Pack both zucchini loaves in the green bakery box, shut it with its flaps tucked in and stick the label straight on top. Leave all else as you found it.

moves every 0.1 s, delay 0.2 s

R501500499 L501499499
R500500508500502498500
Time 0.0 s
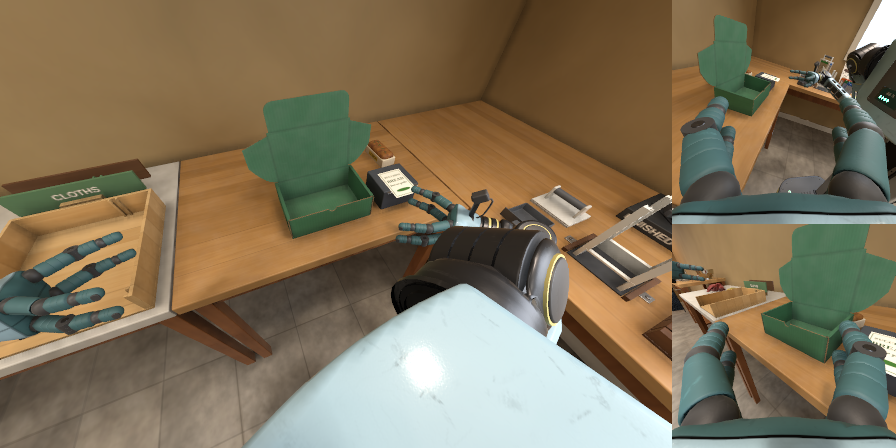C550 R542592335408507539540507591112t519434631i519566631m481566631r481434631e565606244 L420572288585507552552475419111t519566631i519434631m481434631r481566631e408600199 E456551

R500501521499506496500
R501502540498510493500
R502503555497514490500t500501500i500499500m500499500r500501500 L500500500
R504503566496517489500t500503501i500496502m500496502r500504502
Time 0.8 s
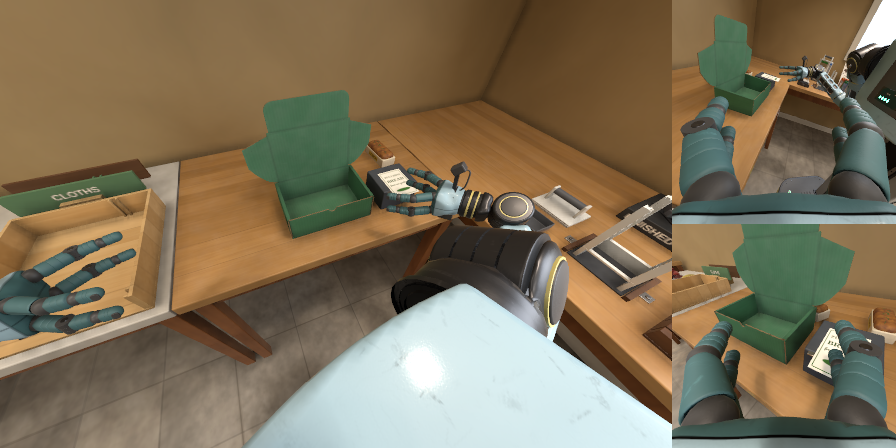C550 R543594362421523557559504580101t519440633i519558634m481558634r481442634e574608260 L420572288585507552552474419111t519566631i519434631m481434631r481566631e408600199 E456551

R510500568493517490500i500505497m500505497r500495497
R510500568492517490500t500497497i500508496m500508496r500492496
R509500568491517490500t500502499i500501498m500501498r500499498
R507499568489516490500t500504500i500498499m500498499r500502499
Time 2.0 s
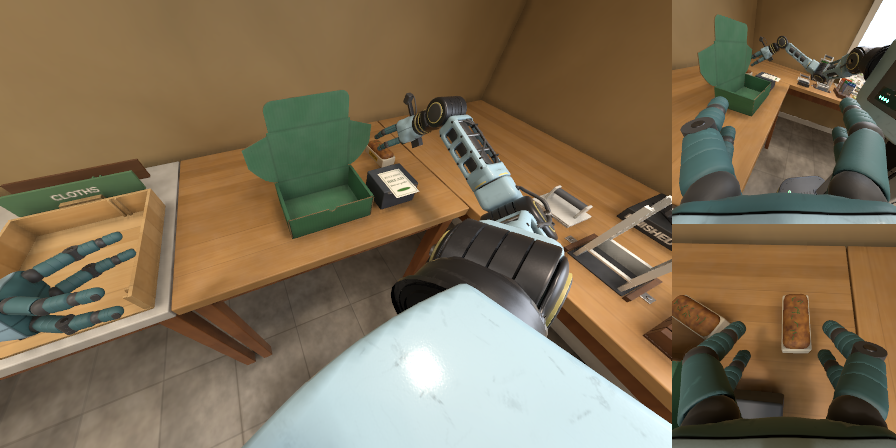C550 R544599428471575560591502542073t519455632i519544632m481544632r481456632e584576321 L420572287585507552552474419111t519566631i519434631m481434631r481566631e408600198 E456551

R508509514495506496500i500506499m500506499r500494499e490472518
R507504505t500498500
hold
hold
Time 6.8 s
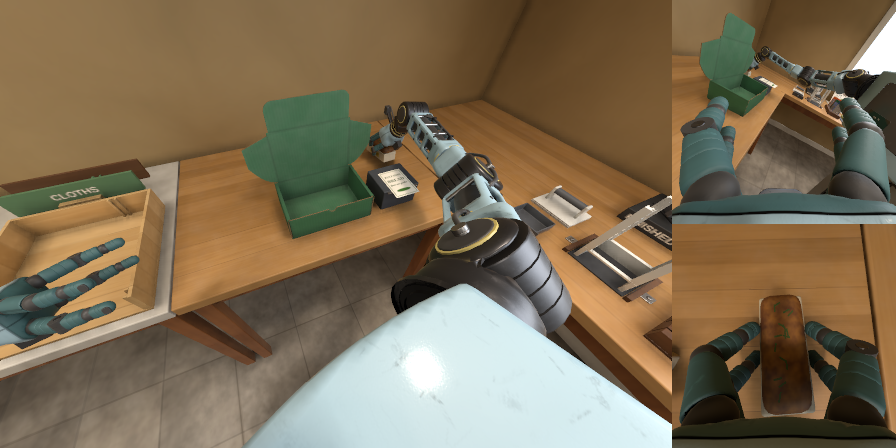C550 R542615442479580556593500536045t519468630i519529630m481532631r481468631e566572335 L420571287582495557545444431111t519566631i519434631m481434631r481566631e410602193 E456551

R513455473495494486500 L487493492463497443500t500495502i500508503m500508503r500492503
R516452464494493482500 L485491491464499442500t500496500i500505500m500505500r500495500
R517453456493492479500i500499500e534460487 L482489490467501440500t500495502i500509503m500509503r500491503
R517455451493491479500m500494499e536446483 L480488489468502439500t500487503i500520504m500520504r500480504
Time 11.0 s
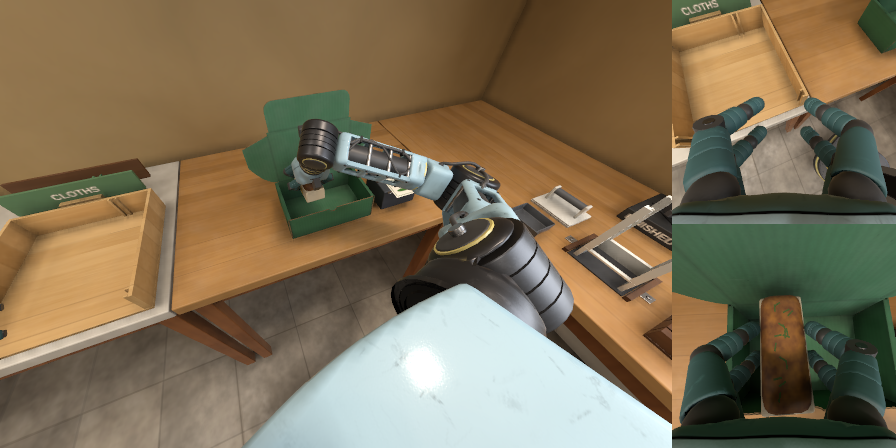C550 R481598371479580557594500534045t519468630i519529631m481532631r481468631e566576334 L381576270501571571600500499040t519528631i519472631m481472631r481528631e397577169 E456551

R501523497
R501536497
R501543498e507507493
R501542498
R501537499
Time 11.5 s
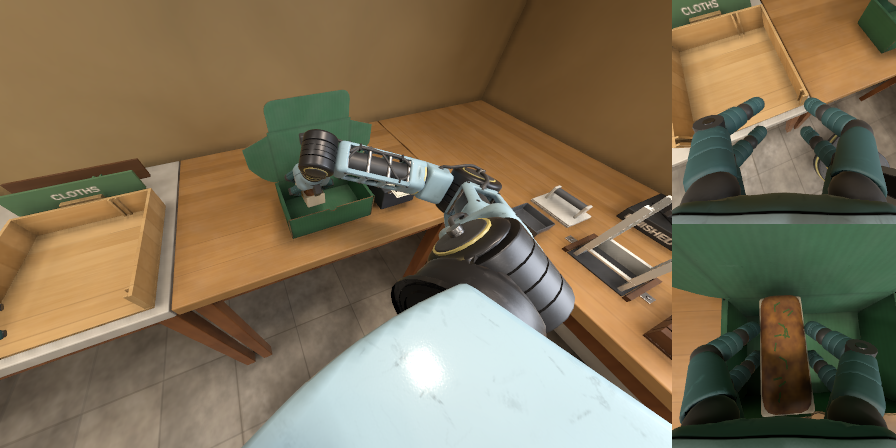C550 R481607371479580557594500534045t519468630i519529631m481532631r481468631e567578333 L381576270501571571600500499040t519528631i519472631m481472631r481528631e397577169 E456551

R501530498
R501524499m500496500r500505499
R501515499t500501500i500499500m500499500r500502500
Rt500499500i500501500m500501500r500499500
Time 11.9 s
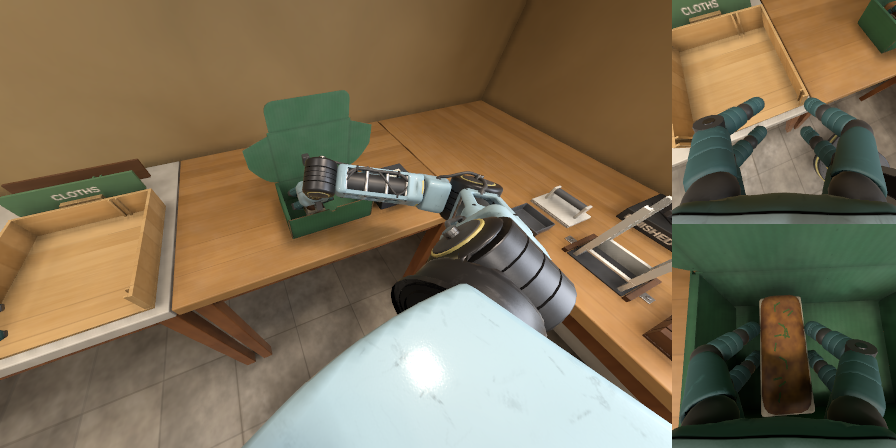C550 R481618371479580557594500534045t519468630i519529631m481532631r481468631e568580331 L381576270501571571600500499040t519528631i519472631m481472631r481528631e397577169 E456551

Rt500496500i500503500m500503500r500496500
R501501499t500494500i500506500m500505500r500495500
Rt500493500i500510500m500507500r500492500
Rr500494500
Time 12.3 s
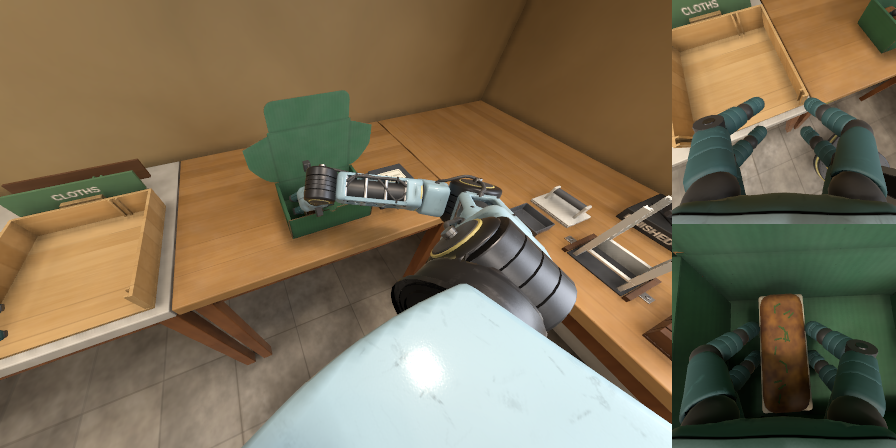C550 R481620371479580557594500534049t519466630i519531631m481534631r481466631e568581331 L381576270501571571600500499040t519528631i519472631m481472631r481528631e397577169 E456551

Rm500503500
Rr500499500
hold
hold
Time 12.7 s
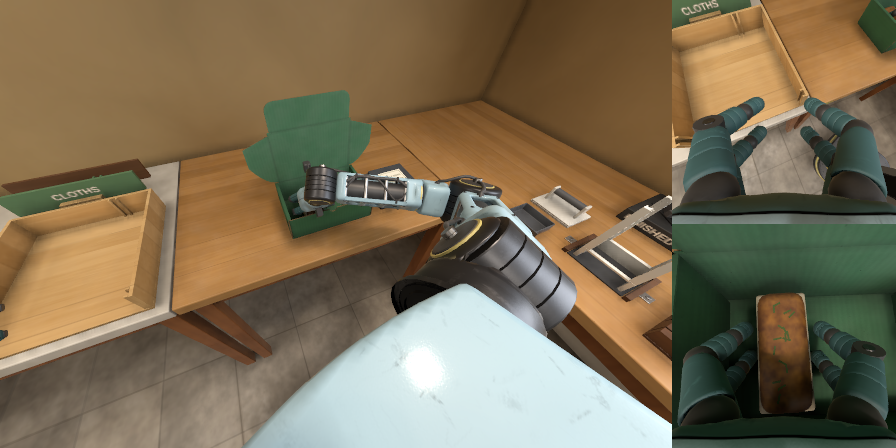C550 R481621371479580557594500534063t519460630i519540631m481540631r481460631e569581331 L381576270501571571600500499040t519528631i519472631m481472631r481528631e397577169 E456551

hold
R500486499
R500473499
R501461499
R501456498t500498500i500502500m500502500r500498500
R504457494498499499500e498487508
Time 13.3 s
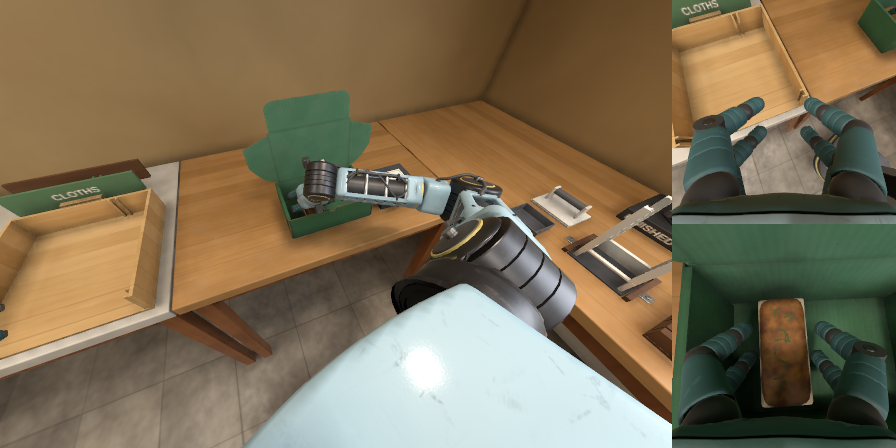C550 R481614370479580557594500534063t519460630i519540631m481540631r481460631e568580332 L381576270501571571600500499040t519528631i519472631m481472631r481528631e397577169 E456551

R507460487496497498500t500495500i500506500m500506500r500495500
R514465475492495496500t500491500i500510500m500510500r500490500
R519470464489493495500t500496500i500505500m500505500r500495500
R521475461488492495500t500493500i500507500m500507500r500493500
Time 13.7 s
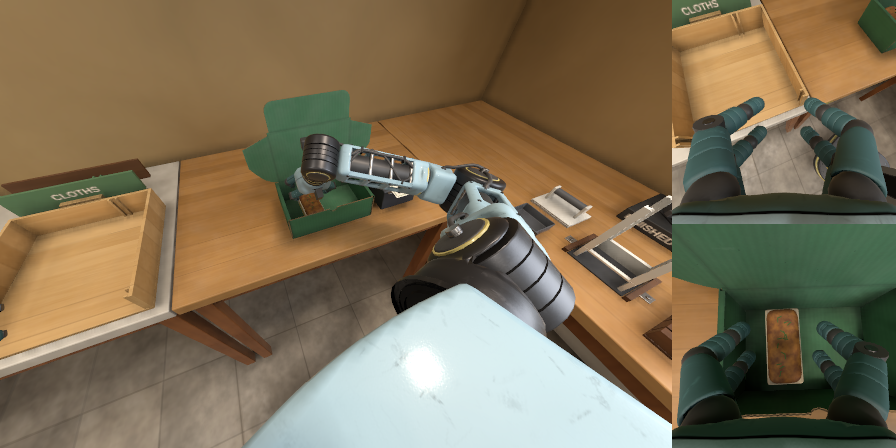C550 R483600366479583552593500538077t519453631i519547631m481546631r481454631e568575334 L381576270501571571600500499040t519528631i519472631m481472631r481528631e397577169 E456551

R518480466489493496500r500495500
R512487477
R507493488496498498500
R503498495
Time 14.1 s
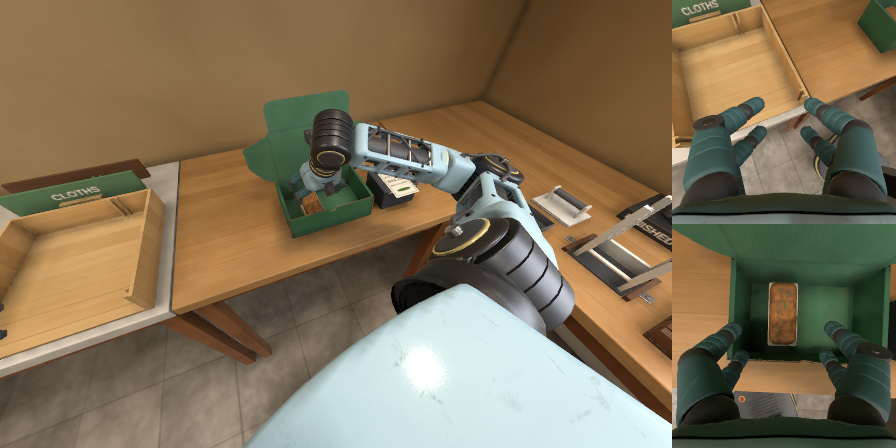C550 R488594356479588542590500544087t519448631i519551631m481551631r481449631e572569334 L381576271501571571600500499040t519528631i519472631m481472631r481528631e397577169 E456551

Rm500501500
R501500499
hold
B501497499
B502490496
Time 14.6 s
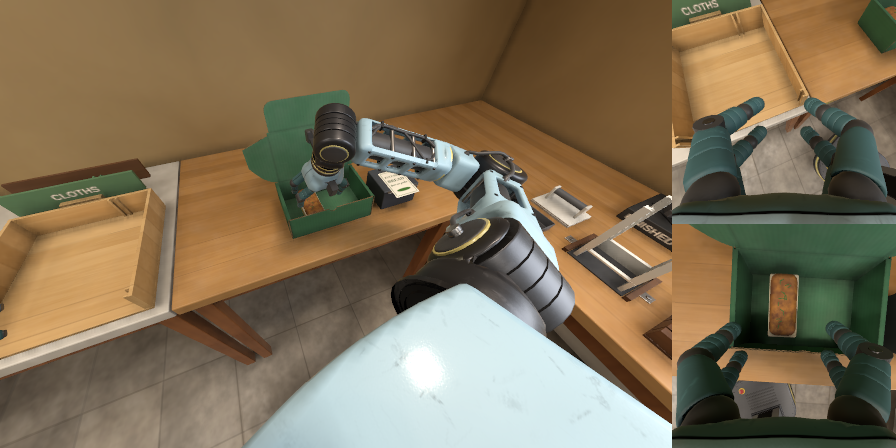C550 R489594355480589541590500544087t519448631i519551631m481552631r481448631e573569334 L381576271501571571600500499040t519528631i519472631m481472631r481528631e397577169 E456551

B504478492
B507466487
B509455483
B510446480
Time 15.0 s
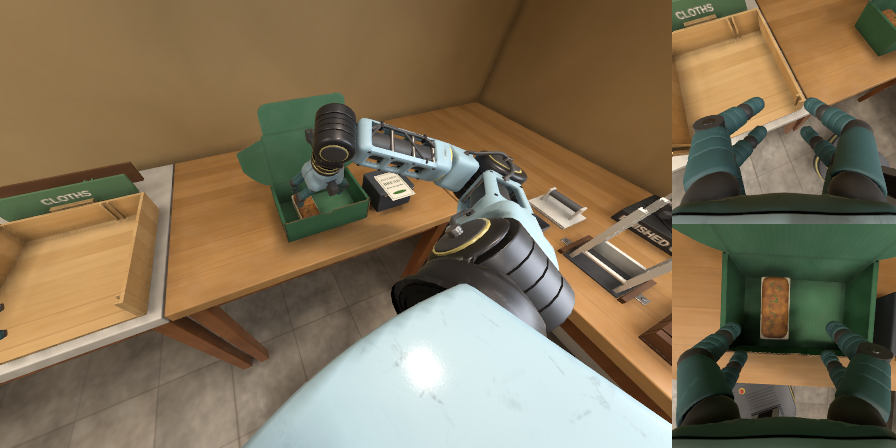C550 R489593356480589541590500544087t519448631i519551631m481552631r481448631e571569333 L381576271501571571600500499040t519528631i519472631m481472631r481528631e397578168 E456551

B511439477
B512435475
B513432474
B513432475
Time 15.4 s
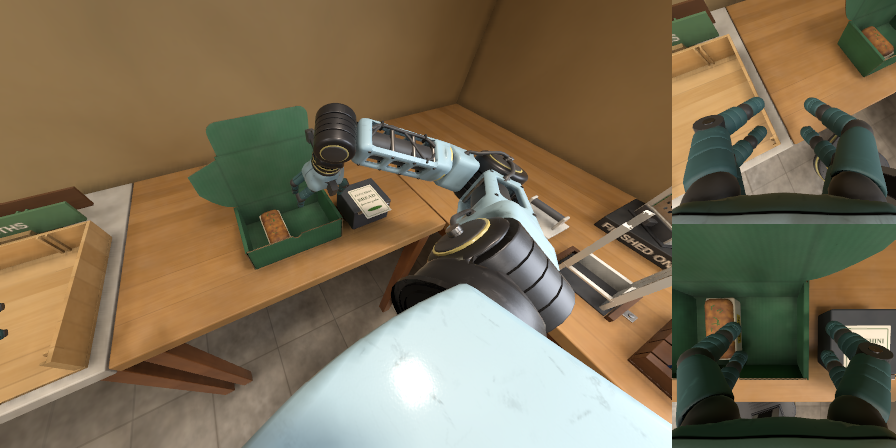C550 R489594355480589541590500544087t519448631i519551631m481552631r481448631e570569331 L381576271501571571600500498040t519528631i519472631m481472631r481528631e396577165 E456551

B512434475
B511439477
B510445479
B509453482
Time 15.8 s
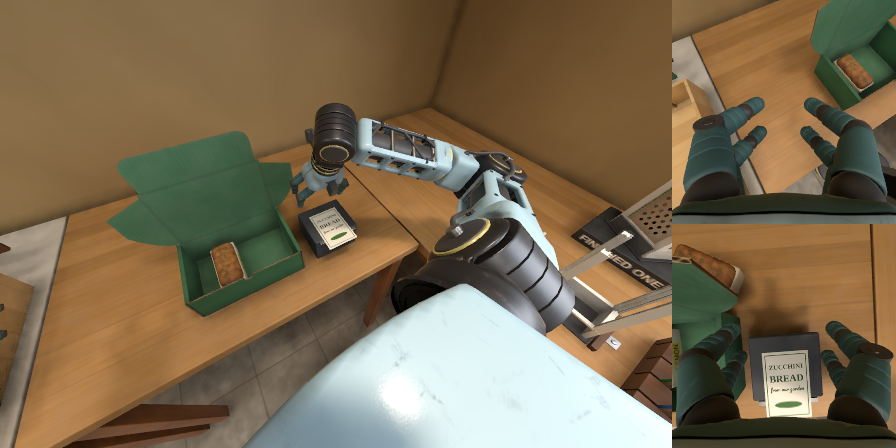C550 R489594355480589541590500544087t519448631i519551631m481552631r481448631e572569333 L381576270501571570600500499040t519528631i519472631m481472631r481528631e397577168 E456551

B507463486
B505474490
B503487495
hold
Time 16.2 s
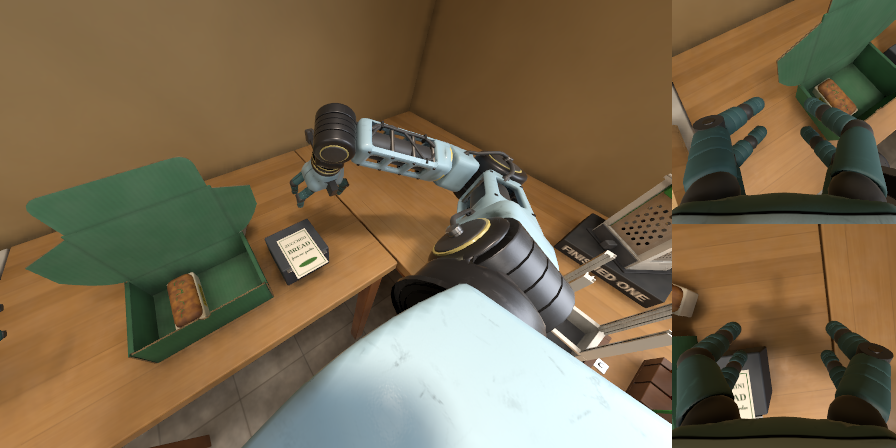C550 R489594354480589540590500544087t519448631i519551631m481552631r481448631e572569332 L381575270501571570600500499040t519528631i519472631m481472631r481528631e396577168 E456551

hold
hold
hold
hold
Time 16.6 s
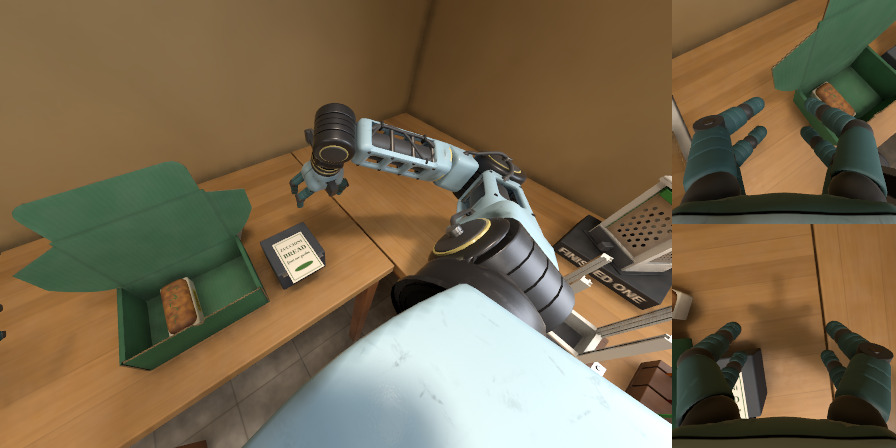C550 R489593355480589541590500544087t519448631i519551631m481552631r481448631e573569334 L381576271501571571600500499040t519528631i519472631m481472631r481528631e398577169 E456551

hold
hold
hold
E503500
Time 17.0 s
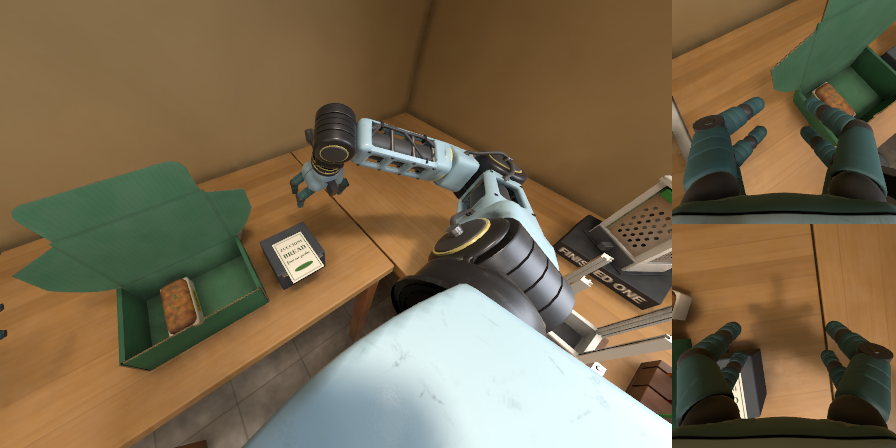C550 R489594355480589541590500544087t519448631i519551631m481552631r481448631e572569334 L381576270501571571600500499040t519528631i519472631m481472631r481528631e397577169 E456551

E520498
E550494
E585490
E615487
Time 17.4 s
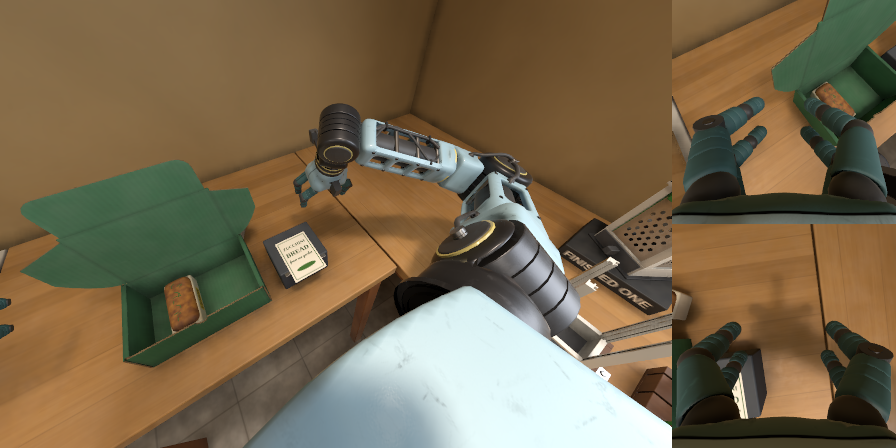C549 R497594355483589542592500538087t519448631i519551631m481552631r481448631e579569329 L384576278506571570600500492040t519528631i519472631m481472631r481528631e393578176 E459550

E631485
E632485
E615487
E584490
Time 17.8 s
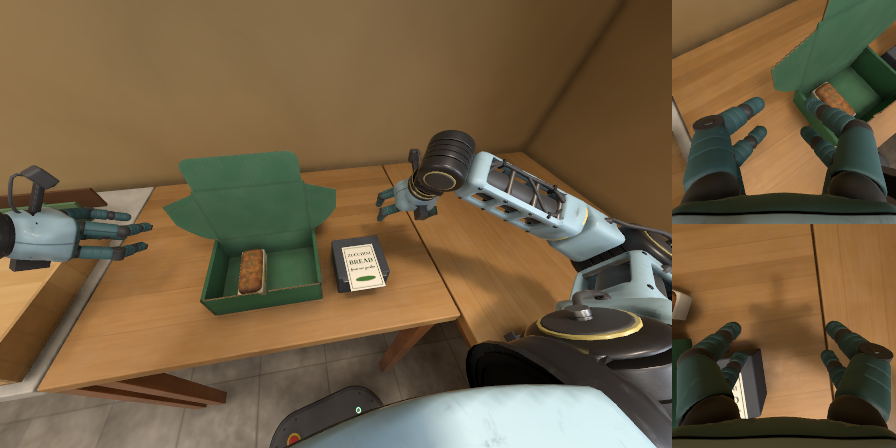C546 R556595341505589545599500490087t519448631i519551631m481552631r481448631e616570279 L420577327538571559584500446040t519528631i519472631m481472631r481528631e380579233 E488547

hold
hold
hold
hold
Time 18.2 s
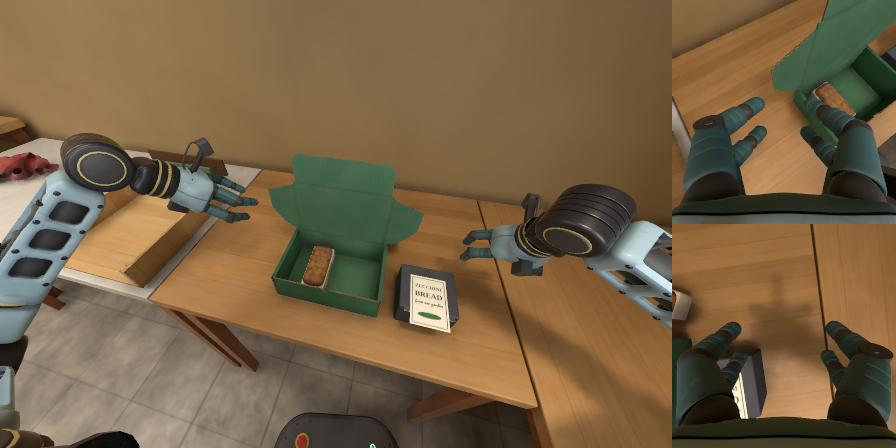C544 R585596321517589542593500462087t519448631i519551631m481552631r481448631e625571244 L451578346553571546565500424040t519528631i519472631m481472631r481528631e385579266 E504545

hold
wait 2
R497501510500494500500
R493502523501487501500
R487504541501478502500
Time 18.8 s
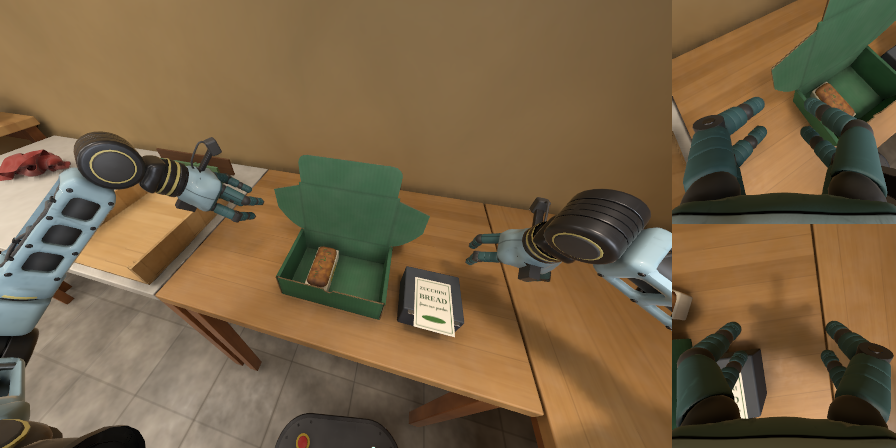C544 R586596321517589542593500462087t519448631i519551631m481552631r481448631e625571244 L452578346554571546565500424040t519528631i519472631m481472631r481528631e386579267 E504545

R481506553502471502500i500501500
R476508562503466503500
R472509565504463503500
R468509564505463503500
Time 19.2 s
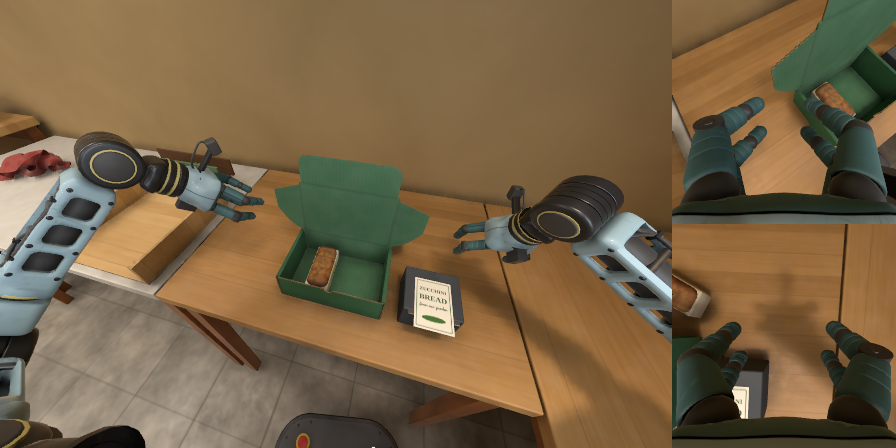C544 R581598336503589545599502489088t519448631i519552631m481552631r481448631e620578253 L452578346554571546565500424040t519528631i519472631m481472631r481528631e386579267 E504545

R465509560506463503500m500501500r500499500
R461508554506463504500
R457506548506462505500
R451503540506461506500
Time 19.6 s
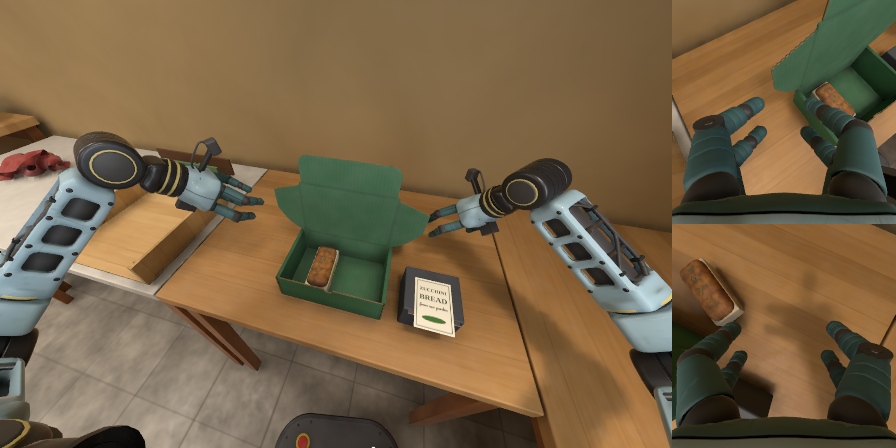C544 R570601355481587545595506530088t519448631i519552631m481552631r481448631e610582266 L452578346554571546565500424040t519528631i519472631m481472631r481528631e386579267 E504545

R447501531506461507500
R444500520505463507500
R444500511504466507500
R453503504503472506500
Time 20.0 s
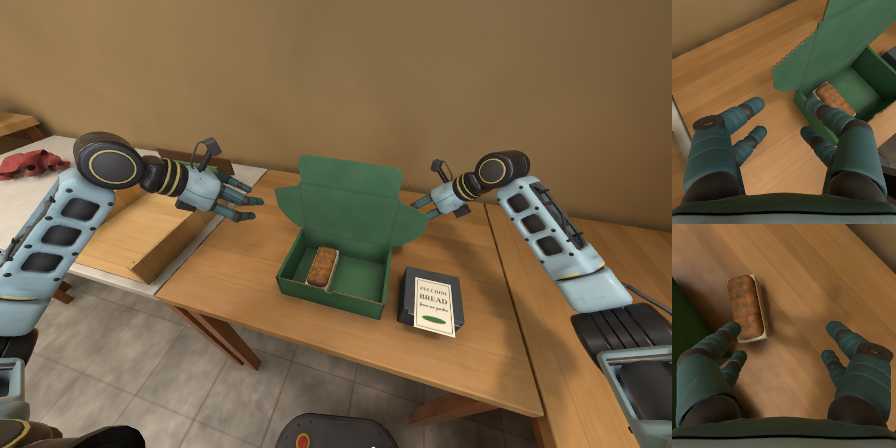C544 R553602366457583536574509567088t519448631i519552631m481553631r481447631e599582278 L452578346554571546565500424040t519528631i519472631m481472631r481528631e386579267 E504545

R464506500503479504500
R479506498502488503500
hold
hold
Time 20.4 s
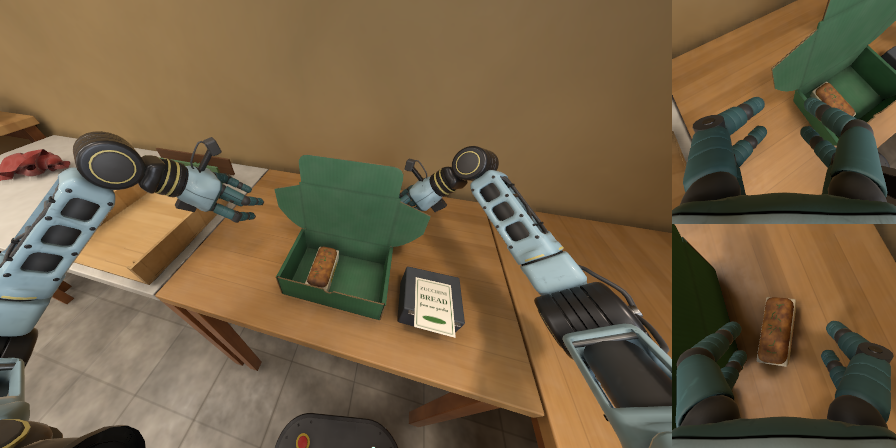C544 R540603367445580525553511584088t519448631i519552631m481553631r481447631e591582283 L452578346554571546565500424040t519528631i519472631m481472631r481528631e386579267 E504545

hold
hold
R493509498501500499500
R486518497t500502500i500498500m500499500r500501500
R481526497501499498500t500501500i500499500r500502500
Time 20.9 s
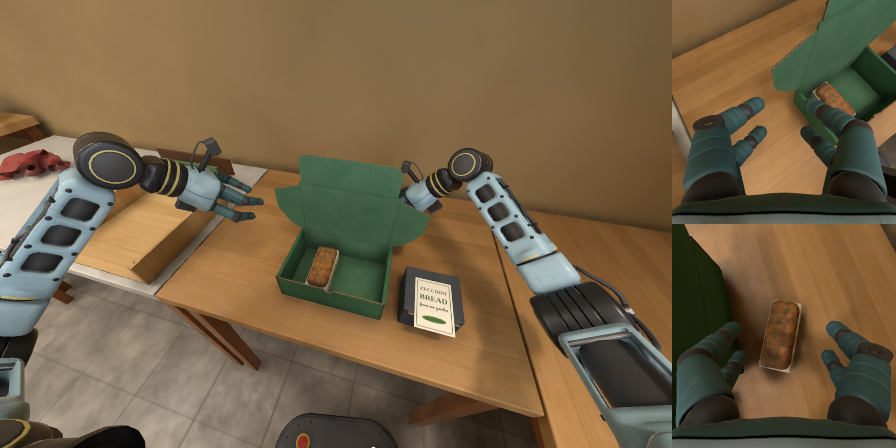C544 R539604367444579524552511585088t519448631i519552631m481553631r481447631e591583283 L452578346554571546565500424040t519528631i519472631m481472631r481528631e386579267 E504545

R481528498t500502500i500499500r500501500
R484528500m500498500r500502500
R486529500501500500500t500507501i500494501m500495500r500505500
R491529500i500494500
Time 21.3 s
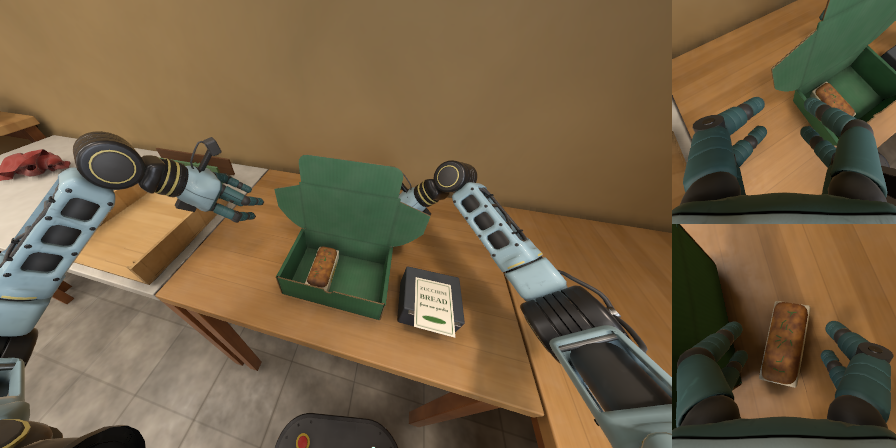C544 R533613367445580524551509585086t519450631i519551631m481552631r481448631e588586283 L452578346554571546565500424040t519528631i519472631m481472631r481528631e386579267 E504545

R494527500m500495500r500505500e495507498
R497519499i500498500m500497500
Rt500505499i500493500m500492500r500508500
R500503499t500501499i500497500m500497500r500502500
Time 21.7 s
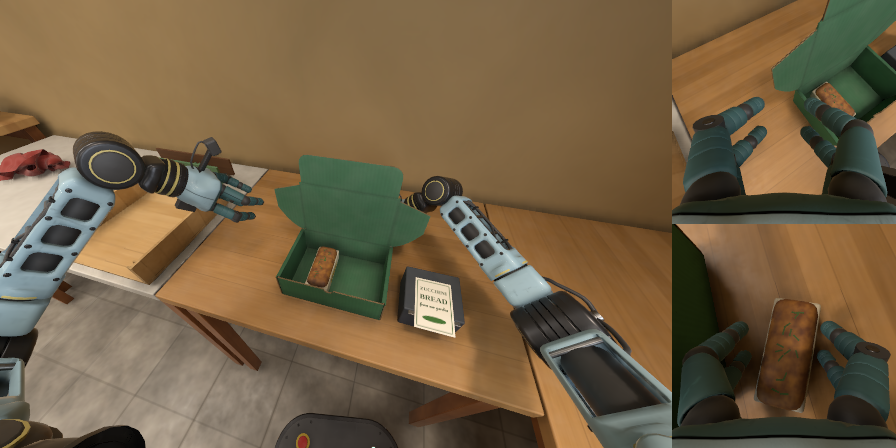C544 R530622367445580525551509585074t519456631i519546631m481546631r481454631e586589282 L452578346554571546565500424040t519528631i519472631m481472631r481528631e386579267 E504545

Rt500504500i500491500m500493500r500507500
Rt500503500i500491500m500494500r500506500
Rt500508500i500487500m500489500r500511500
Rt500508499i500488499m500490499r500510499
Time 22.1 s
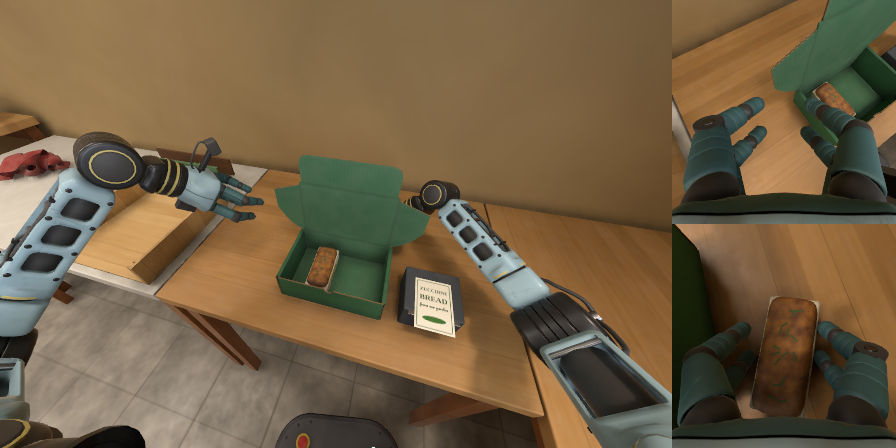C544 R530623367445580525551508585064t519460631i519540631m481540631r481460631e586589282 L452578346554571546565500424040t519528631i519472631m481472631r481528631e386579267 E504545

Rt500508500i500488499m500490499r500510499
Rt500506500i500489499m500492499r500511499
hold
hold
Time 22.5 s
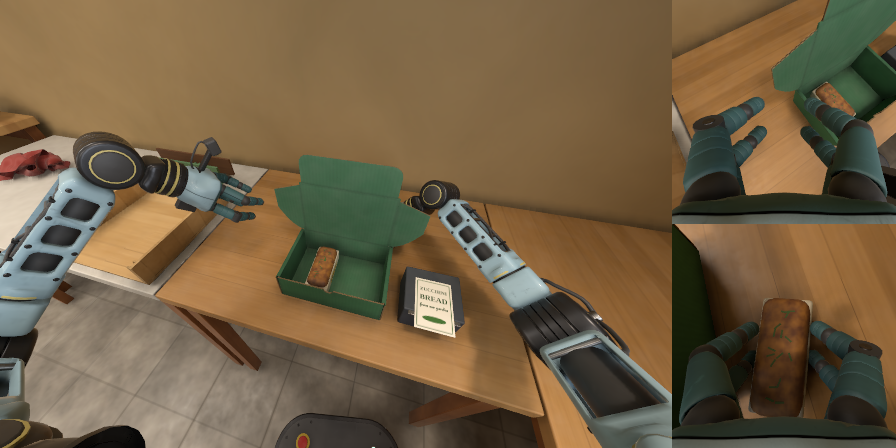C544 R530623367445580525551508585050t519468631i519534631m481533631r481465631e586589282 L452578346554571546565500424040t519528631i519472631m481472631r481528631e386579267 E504545

Rm500493499
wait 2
R501488499
R502477499
R506468498500501500500
R513467497500502500500i500495499
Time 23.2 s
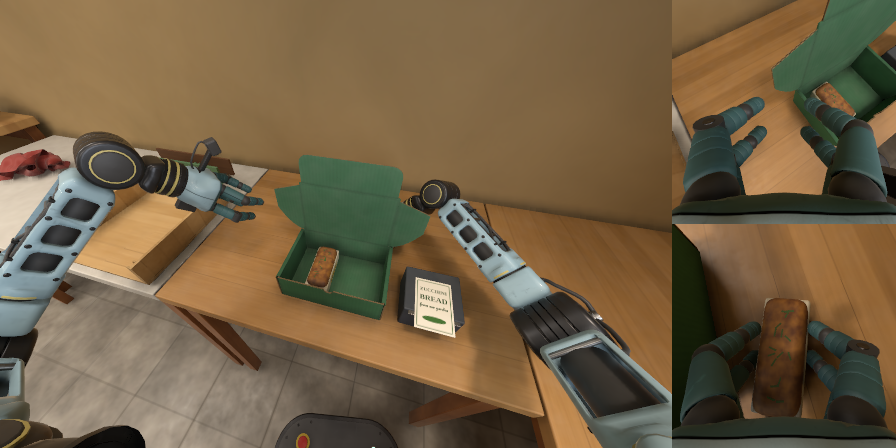C544 R530619367445580525552508585045t519469631i519531631m481532631r481466631e586588282 L452578346554571546565500424040t519528631i519472631m481472631r481528631e386579267 E504545

R530471494500506499500
R548476491501509499500
R561481485501512499500
R568484479501513500500
